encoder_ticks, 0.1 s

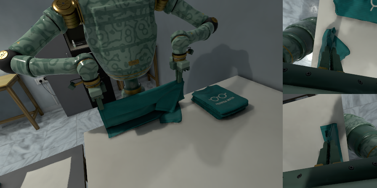R joints 47 59 -79 130 88 -101 12, 278 -233 931, -5 0 -100, -100 -1 5, 5. L joints 39 50 -70 129 91 -115 21, 274 196 931, -6 1 -100, 100 0 -6, 4. Torso joints 440. Base. Camera 878 -210 1311, -81 25 -53, 37 92 -14
2584,2715,1152,3524,3050,895,2179,5,2489,2613,1257,3519,3085,738,2285,4,440,0,0,2048

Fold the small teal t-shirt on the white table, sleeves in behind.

2592,2726,1146,3554,3072,874,2207,6,2494,2626,1251,3551,3105,730,2310,6,440,0,0,2048
